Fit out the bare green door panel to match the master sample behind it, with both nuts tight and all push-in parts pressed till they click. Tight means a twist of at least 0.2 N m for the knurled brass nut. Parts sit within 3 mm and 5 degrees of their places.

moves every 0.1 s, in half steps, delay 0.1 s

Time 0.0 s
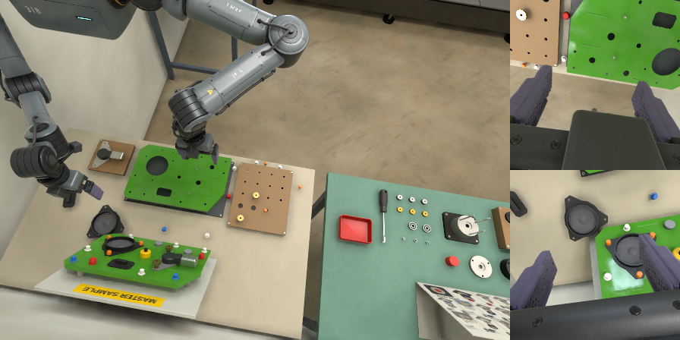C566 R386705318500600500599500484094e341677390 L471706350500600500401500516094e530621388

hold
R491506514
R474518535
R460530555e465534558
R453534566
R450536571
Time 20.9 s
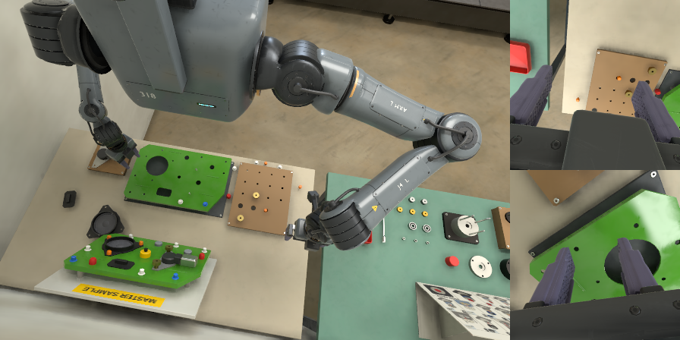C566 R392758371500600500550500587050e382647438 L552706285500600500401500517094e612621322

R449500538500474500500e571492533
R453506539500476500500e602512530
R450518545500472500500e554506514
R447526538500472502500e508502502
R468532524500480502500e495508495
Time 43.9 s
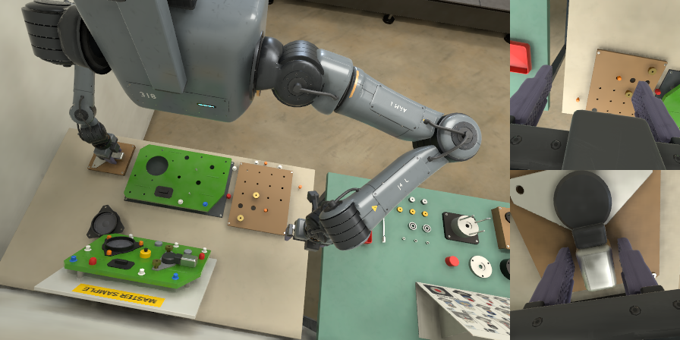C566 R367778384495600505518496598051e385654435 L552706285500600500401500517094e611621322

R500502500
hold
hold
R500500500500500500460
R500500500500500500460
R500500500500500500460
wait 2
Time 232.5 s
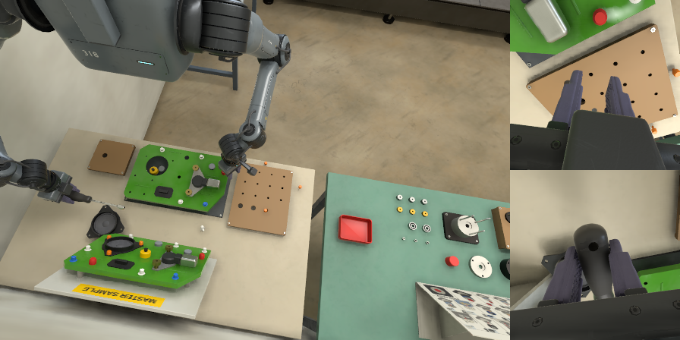C566 R352749329500600500521500598033e310662387 L497750355500600500573500569029e529665428

hold
hold
L471504504500486500513
L441508510500472500500
L426508513500466500500
L424508512500464500500
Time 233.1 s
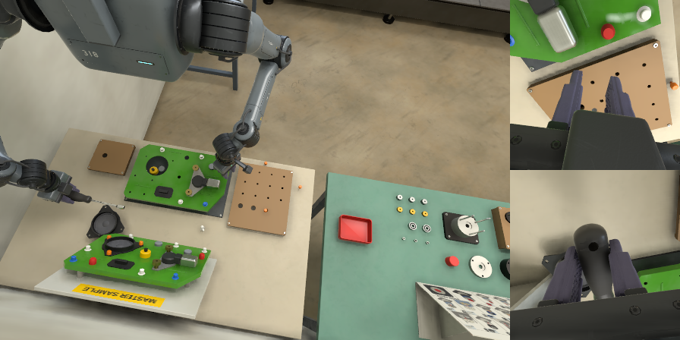C566 R351749329500600500521500598033e310662387 L488752357500600500562500578029e533665425

L424510512500464500500
L423510514500464500500
L423510514500464502500
L421510514500464502500
L421510516500464500500
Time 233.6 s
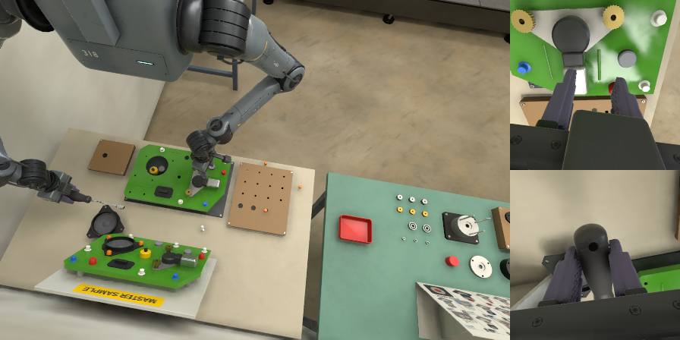C566 R351749329500600500521500598033e310662387 L468754360500600500535500594042e539671409

L421510516500464500500
L421510516500464500500
L421508516500464502500
L421508514502464502500
L421510516502464500500
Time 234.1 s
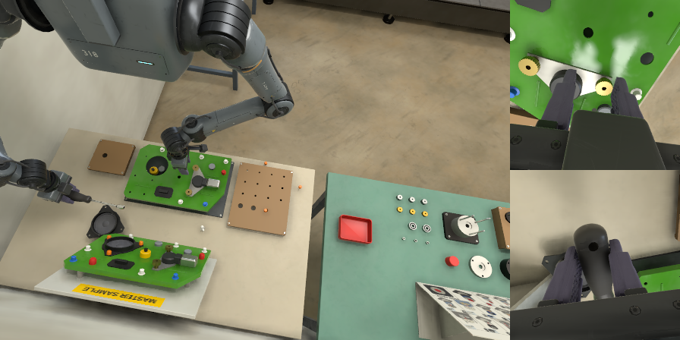C566 R351749329500600500521500598033e310662387 L447757364500600499500501600042e531681390

L421510516500464500500
L424508512500464500500
L423510514500466500500
L423516516500466502500
L428526513500464502500
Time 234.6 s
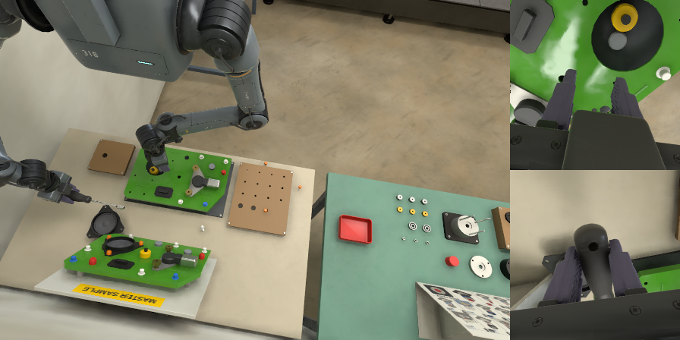C566 R351749329500600500521500598033e310662387 L425760368501600500465500594042e511688383

L438534511502466500500
L460538506502476500500e442500531
L485536503500486500500e468498528
L500522502
R500500500
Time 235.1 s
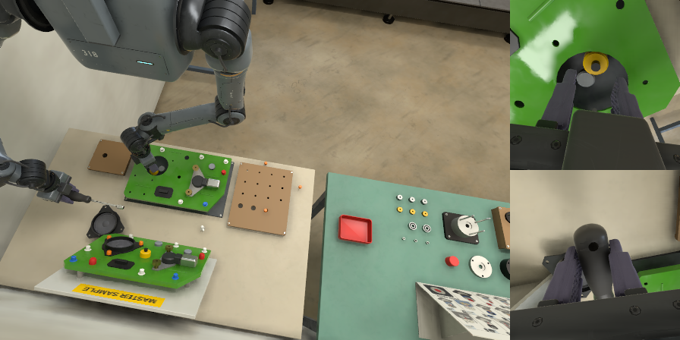C566 R351749329500600500521500598033e310662387 L412769370500600500442500581042e494690389

hold
hold
L500500502
L498504500
L498522500
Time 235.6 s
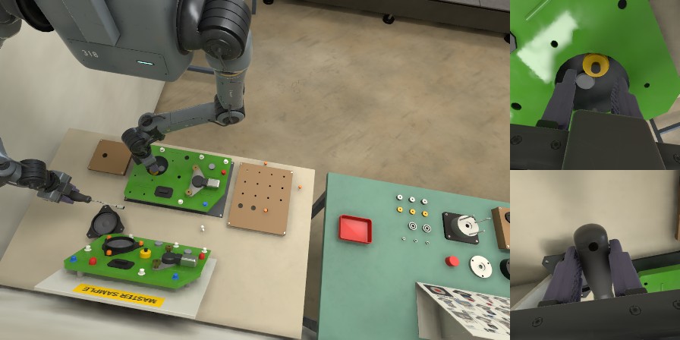C566 R351749329500600500521500598033e310662387 L412770370500600500442500581042e494690389

L500538500
L502536502
L500526500
L500516500
L500510500
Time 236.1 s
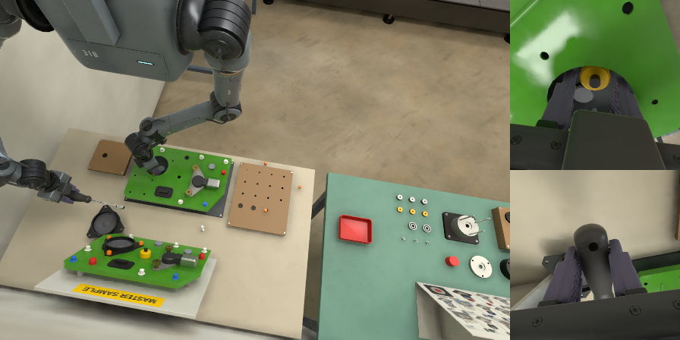C566 R351749329500600500521500598033e310662387 L412778370500600500442500581042e491689391

L500506500
hold
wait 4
L502500498
hold
hold
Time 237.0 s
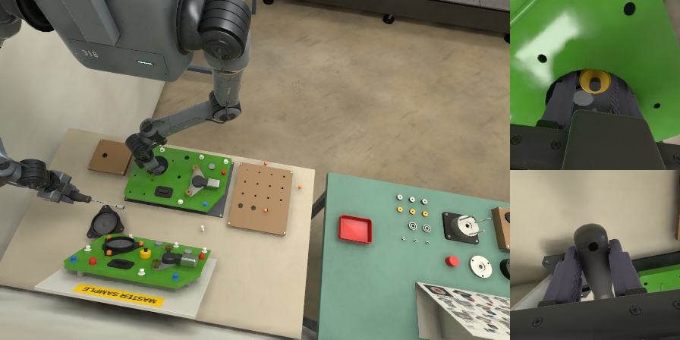C566 R351749329500600500521500598033e310662387 L412779370500600500442500581042e490689392

hold
L500500500500500500460
L500500500500500500460
L500500500500500500460
hold
L500500500500500500460
hold
L500496500
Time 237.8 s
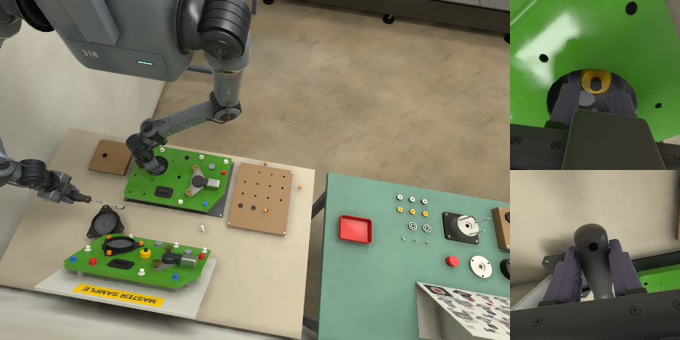C566 R351749329500600500521500598033e310662387 L412779370500600500442500581032e490689392

L500472500
L500446500
L509430498500496500500
L522424492500490500500
L546438483500486500500
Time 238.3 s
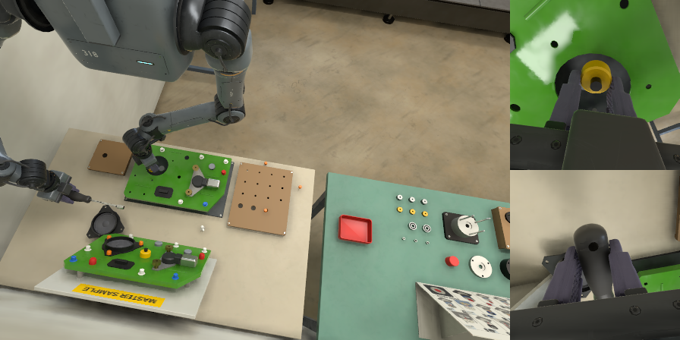C566 R351749329500600500521500598033e310662387 L413766370500600500440500580032e498690387

L568458478500482498500
L583472475500480498500
L585484473500482500500
L579502474500482500500
L568518478500484498500
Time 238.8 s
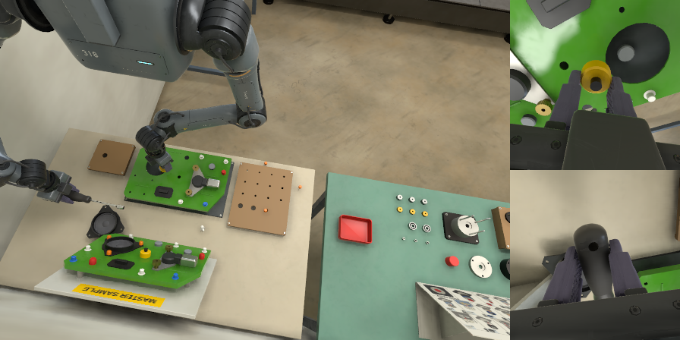C566 R351749329500600500521500598033e310662387 L433757363499600500428499569032e516687389

L542530486500490500500
L515532495498496500500
L502520500498498500500
hold
hold
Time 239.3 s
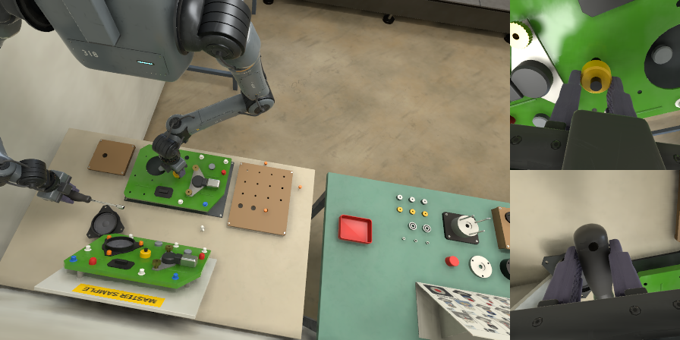C566 R351749329500600500521500598033e310662387 L441763361500600500423500564032e517685397

hold
L498510500
L498520500
L497520503
L500516502
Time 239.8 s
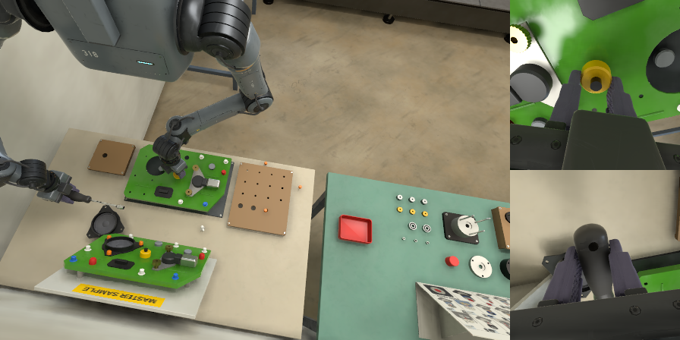C566 R351749329500600500521500598033e310662387 L441766361500600500423500564032e515685399

L500514500
L500512500
L500512500
L500512500
L500512500
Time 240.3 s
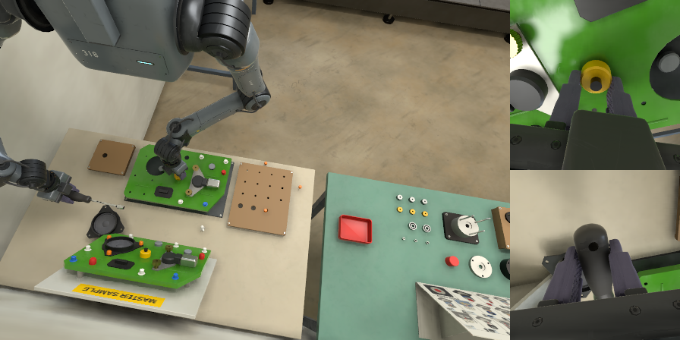C566 R351749329500600500521500598033e310662387 L441770361500600500423500564032e513685401

L500512500
L500512500500500498500
hold
hold
L500506500500500500515
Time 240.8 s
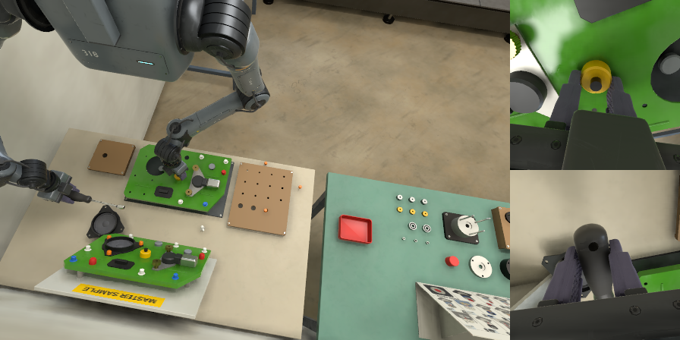C566 R351749329500600500521500598033e310662387 L441770361500600500423500563032e513685401

L500502500500500500513
L500500500
hold
hold
hold
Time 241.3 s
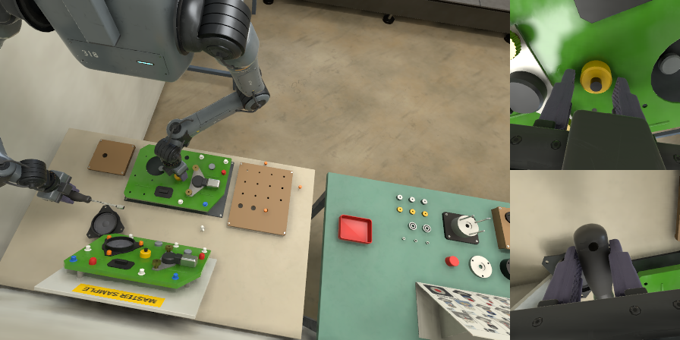C566 R351749329500600500521500598033e310662387 L441770361500600500423500563045e513685401

hold
L500496500
L500474500
L498452500500504500500
L482450506500516500500
L464460515500526500500
L448480522500530500500
